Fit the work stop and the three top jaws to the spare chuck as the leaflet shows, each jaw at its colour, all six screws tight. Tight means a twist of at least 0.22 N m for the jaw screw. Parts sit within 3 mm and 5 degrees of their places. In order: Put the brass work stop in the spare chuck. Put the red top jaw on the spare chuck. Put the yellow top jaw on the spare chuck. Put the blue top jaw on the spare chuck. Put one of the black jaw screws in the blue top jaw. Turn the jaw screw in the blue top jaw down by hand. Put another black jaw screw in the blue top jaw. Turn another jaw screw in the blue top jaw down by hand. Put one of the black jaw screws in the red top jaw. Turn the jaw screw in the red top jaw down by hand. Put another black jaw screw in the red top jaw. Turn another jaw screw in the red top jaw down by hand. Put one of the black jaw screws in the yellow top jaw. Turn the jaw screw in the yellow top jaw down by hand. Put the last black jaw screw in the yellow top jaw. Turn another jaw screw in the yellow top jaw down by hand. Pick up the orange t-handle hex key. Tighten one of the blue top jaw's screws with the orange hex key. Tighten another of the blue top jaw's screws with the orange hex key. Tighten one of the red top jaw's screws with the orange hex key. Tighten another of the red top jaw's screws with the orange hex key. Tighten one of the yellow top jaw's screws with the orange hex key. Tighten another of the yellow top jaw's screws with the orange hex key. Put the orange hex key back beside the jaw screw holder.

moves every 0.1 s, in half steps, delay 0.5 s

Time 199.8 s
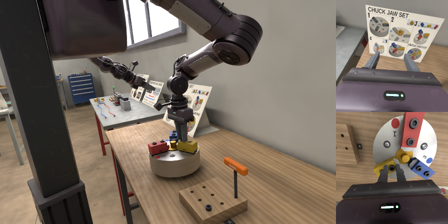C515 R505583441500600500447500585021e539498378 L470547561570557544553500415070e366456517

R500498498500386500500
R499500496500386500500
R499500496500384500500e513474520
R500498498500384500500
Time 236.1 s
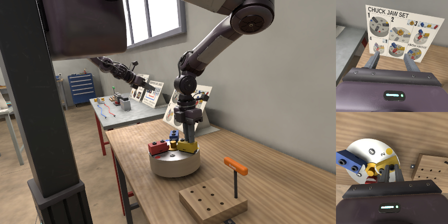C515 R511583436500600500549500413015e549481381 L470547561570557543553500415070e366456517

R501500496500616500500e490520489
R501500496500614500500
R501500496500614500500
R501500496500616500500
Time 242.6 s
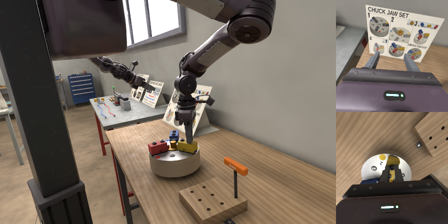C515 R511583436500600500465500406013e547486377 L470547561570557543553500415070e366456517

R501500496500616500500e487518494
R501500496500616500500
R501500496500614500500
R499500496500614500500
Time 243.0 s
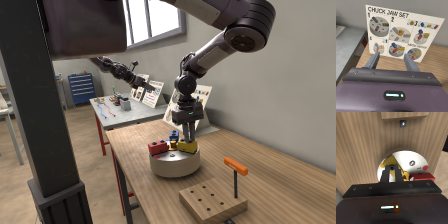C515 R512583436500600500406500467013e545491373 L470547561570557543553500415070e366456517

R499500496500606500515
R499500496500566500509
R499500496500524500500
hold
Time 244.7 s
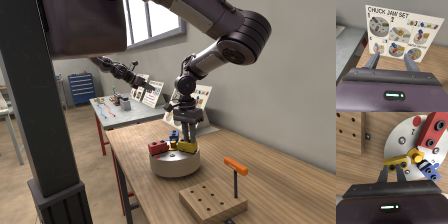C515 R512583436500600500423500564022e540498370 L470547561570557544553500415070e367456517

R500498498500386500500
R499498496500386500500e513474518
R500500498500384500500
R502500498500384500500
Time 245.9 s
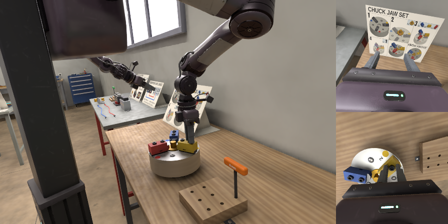C515 R512583436500600500535500406022e548483379 L470547561570557544553500415070e366456517

R499500496500386500500
R500498498500386500500
R500498498500386500500
R500498498500392500486
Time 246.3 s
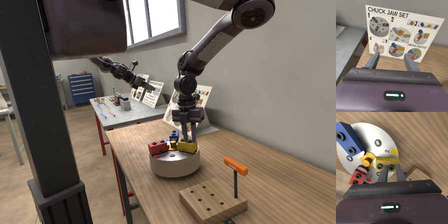C515 R512583436500600500594500466022e550477384 L470547561570557544553500415070e366456517

R499498496500434500500e499476520
R499498496500476502500
hold
hold
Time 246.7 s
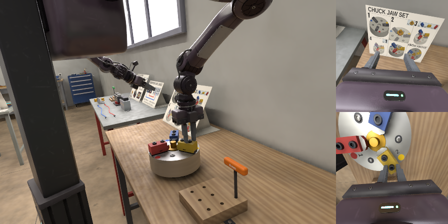C515 R512583436500600500586500550022e551471389 L470547561570557544553500415070e366456517

hold
hold
hold
R501500496500550500500
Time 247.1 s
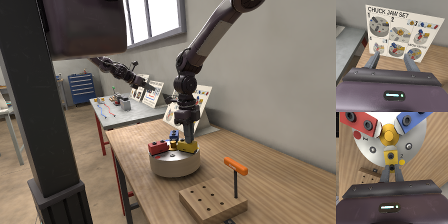C515 R511583436500600500559500581014e551466393 L470547561570557543553500415070e366456517

R501500496500598500500
R501500496500614500500
R501500496500614500500
R501500496500614500500
R501500496500614500500
R501500496500614500500e495524483
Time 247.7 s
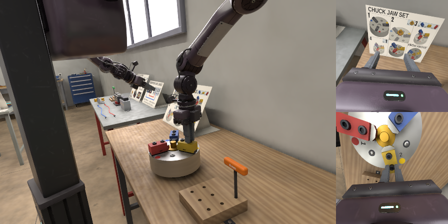C515 R511583436500600500578500563013e551467392 L470547561570557543553500415070e366456517

R501500496500616500500
R501500496500616500500
R501500496500614500500
R501500496500614500500
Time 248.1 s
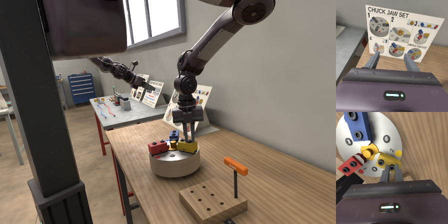C515 R511583436500600500600500492013e551475385 L470547561570557543553500415070e366456517

R501500496500614500500e492522489
R499500496500616500500
R499500496500616500500
R499500496500614500500
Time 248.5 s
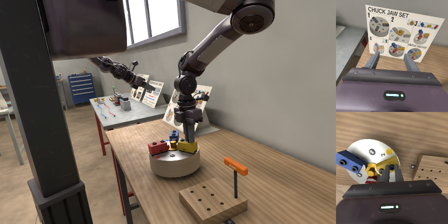C515 R512583436500600500549500413013e549481381 L470547561570557543553500415070e366456517

R501500496500614500500
R501500496500614502500e488518490
R501500496500616502500
R502500498500616500500
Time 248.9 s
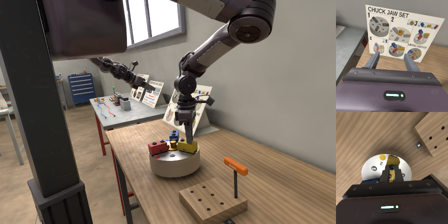C515 R512583436500600500465500407013e548486377 L470547561570557543553500415070e366456517

R502500498500616500500
R502500498500616500500
R502500498500614500500e487518494
R501500496500614500500
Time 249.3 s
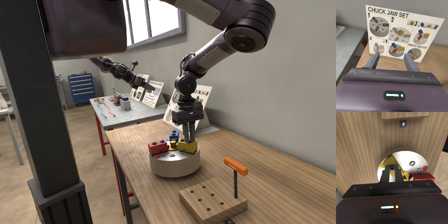C515 R512583436500600500406500467013e545491373 L470547561570557544553500415070e366456517

R501500496500606500515
R501500496500566500509
R501500496500524500500
hold
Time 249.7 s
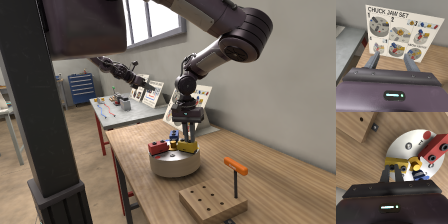C515 R512583436500600500414500551013e541496370 L470547561570557543553500415070e366456517

hold
hold
hold
hold
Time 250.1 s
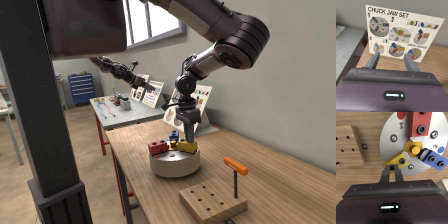C515 R512583436500600500460500592016e539500368 L470547561570557543553500415070e366456517

hold
hold
R499482496500496500504
R503462491500490500519e521474507
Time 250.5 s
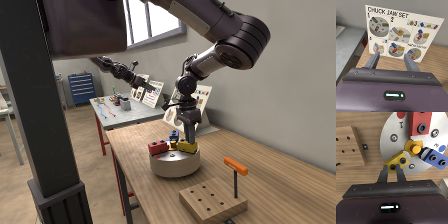C515 R512583436500600500460500592022e539500368 L470547561570557543553500415070e367456517

R511448478502470500500e540444499
R521446456500450500500e550422482
R531460432500438500500e543418456
R539480417500434500500e527432429
R542492408500434500500e508448412
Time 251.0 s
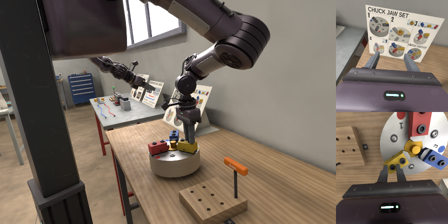C515 R512583436500600500460500592022e539499368 L470547561570557544553500415070e366456517

R542498408500434500500e497452407
R540500410500434500500e485458407
R542500412500432500500
R542500410500432500500
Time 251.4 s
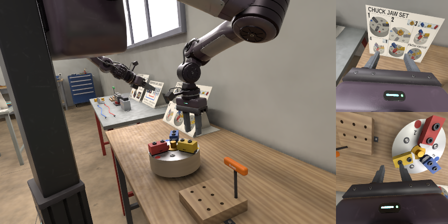C515 R516572428500600500431500573041e548484363 L470547561570557543553500415070e366456517

R542500410500432500500
R541500416500436500500
R536504423500440500500
R525510443500456498500
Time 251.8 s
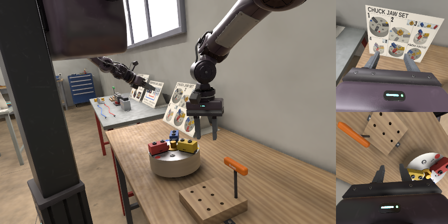C515 R525571408500600501405500531041e548473342 L470547561570557544553500415070e366456517

R515514467500474498500
R506510487500488500500
R501504496500496500500
hold
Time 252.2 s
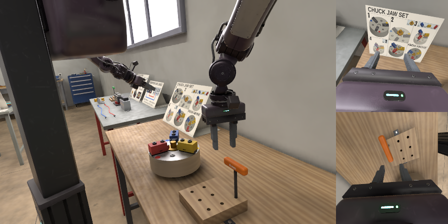C515 R534571389500600501402500481041e540463325 L470547561570557544553500415070e366456517

R498498498
hold
hold
hold
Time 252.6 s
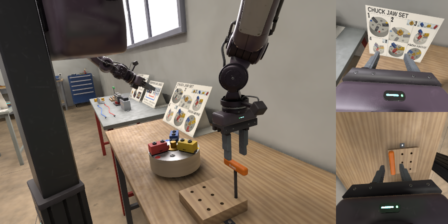C515 R538574381500600500409500459041e537459320 L470547561570557544553500415070e367456517

R498500500
hold
hold
R498498498
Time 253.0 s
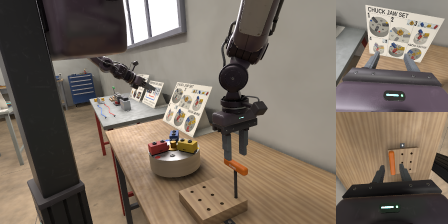C515 R538574381500600500409500459041e537459320 L470547561570557544553500415070e367456517

hold
R498506498
R498522498
R497540496
R499556496
R500562498
R500558498
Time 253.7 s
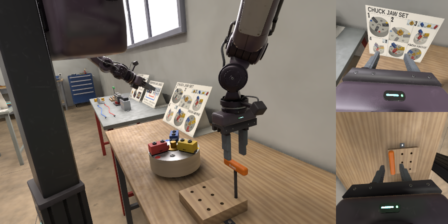C515 R538573381500600500409500459041e537459320 L470547561570557544553500415070e367456517

R498548498
R498536498
R498522498
R500510498
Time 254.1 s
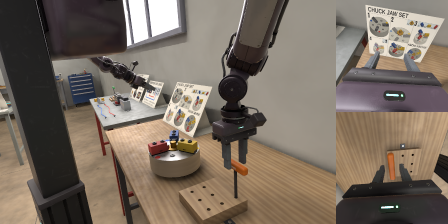C515 R538582381500600500409500459041e539463323 L470547561570557544553500415070e367456517

hold
hold
R498498498500500500460
R498498498500500500460
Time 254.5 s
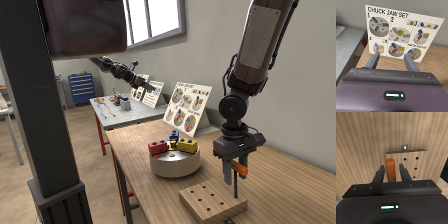C515 R538593381500600500409500459041e541469327 L470547561570557544553500415070e367456517

R500498498500500500460
R500498498500500500464
hold
hold
R500492500
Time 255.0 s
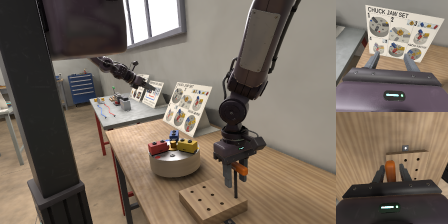C515 R538594381500600500409500459041e541470328 L470547561570557544553500415070e367456517

R500478500
R500464498
R498454498
R498452498
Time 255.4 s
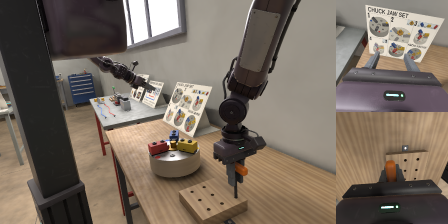C515 R538594380500600500409500459017e541470328 L470547561570557544553500415070e367456517

R498458498
R498472500
hold
R500498498
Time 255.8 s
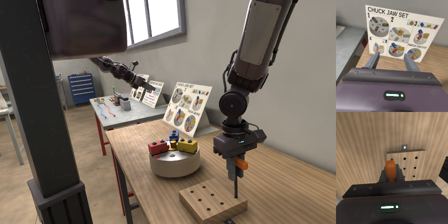C515 R538589381500600500409500459017e540467326 L470547561570557544553500415070e367456517

hold
hold
R498480498
R498456498
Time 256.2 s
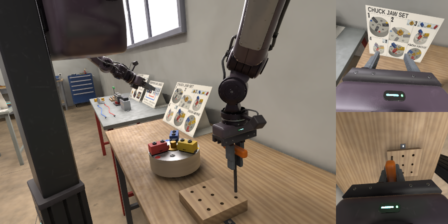C515 R538581381500600500409500459017e539463323 L470547561570557544553500415070e367456517

R498432498
R498416500500496500500
R495420507498470500500
R490434514498442500500
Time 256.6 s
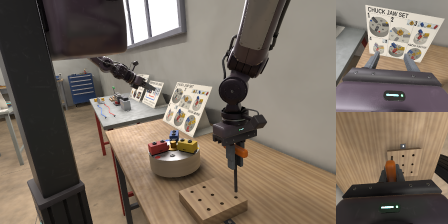C515 R538581381500600500409500459017e539463323 L470547561570557544553500415070e367456517

R481448532500418500500
R474460549500404500500
R467478558498400500500e541532554
R464490563500400500500e543534566
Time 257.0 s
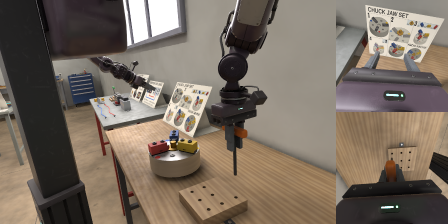C515 R538565381500600500411500455017e535457318 L470547561570557544553500415070e367456517

R464494565500400500500e543536574
R462498563500400500500e539536579
R464498565500400500500e538526585
R462498565500400500500e541502599
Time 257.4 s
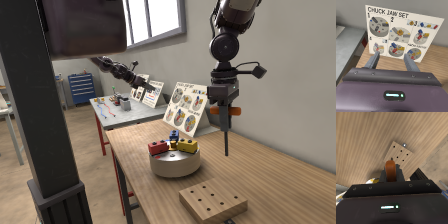C515 R533555389500600500455500410017e537457320 L470547561570557544553500415070e367456517

R462500565502400500500e538474609
R464500565502400500500e529460617
R464498563500400502500e518466611
R466498562500400502500e506482600
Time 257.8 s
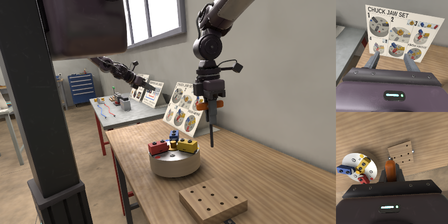C515 R527554402500600499521499402017e546465335 L470547561570557544553500415070e366456517

R464498563500400500500
R464498563500400500500
R464498563500400500500
R464498565502400502500
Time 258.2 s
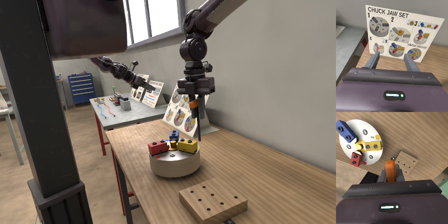C515 R519555417501600500583499444017e555461358 L470547561570557544553500415070e366456517

R464498565502398502500
R466498562500398500500e471486582
R465498560500400500500e468480578
R465498560500404500500
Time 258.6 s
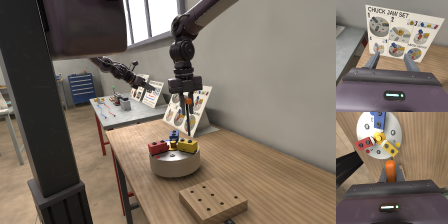C515 R510555433501600499596500527017e555459380 L470547561570557544553500415070e366456517

R472502549500416500500
R478506538500430502500
R485512523502452502500
R494516511502474500500
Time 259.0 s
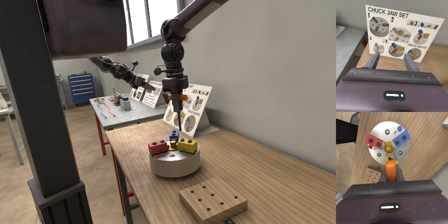C515 R503555448501600499550500587017e550457398 L470547561570557544553500415070e366456517

R498512502500488500500
hold
hold
hold
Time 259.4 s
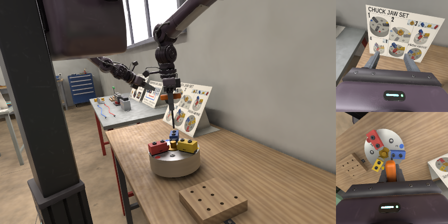C515 R497556458500600499498501600017e544454411 L470547561570557544553500415070e366456517

hold
hold
R501498496
hold
hold
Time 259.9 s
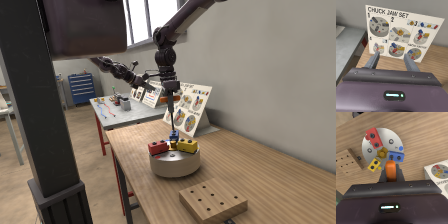C515 R496558460500600499485501599017e542454413 L470547561570557543553500415070e366456517

hold
R499508494502500500500
R499518494
R499518494
R499514496
R500512498
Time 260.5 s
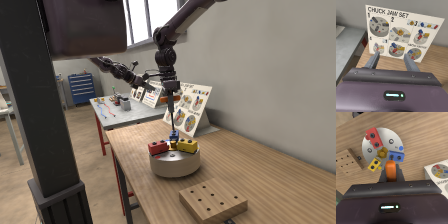C515 R497558460500600499485501599017e542454413 L470547561570557544553500415070e366456517

R500508498
R499504496
hold
hold
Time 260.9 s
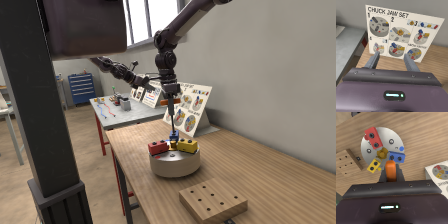C515 R496561459500600500485500599017e542456413 L470547561570557544553500415070e366456517

R501500496500546500500
R502500498500594500500
R501500496500610500500
R501500496500610500500
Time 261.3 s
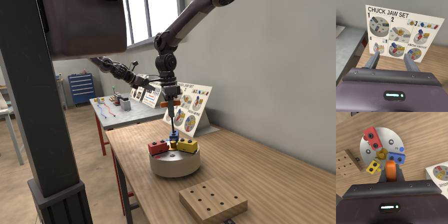C515 R496563459500600500485500599017e542457413 L470547561570557544553500415070e366456517

R501500496500612502500
R501500496500612500500e501522492
R499500496500610500500e496506503
R499500496500610500500e498500502
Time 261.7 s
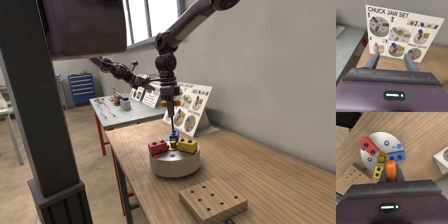C515 R496563460500600500530500595017e542461412 L470547561570557543553500415070e366456517

R499500496500610500500e499496504
R499500496500610500500e498502502
R499500496500612500500e498502502
R501500496500612500500e500502500
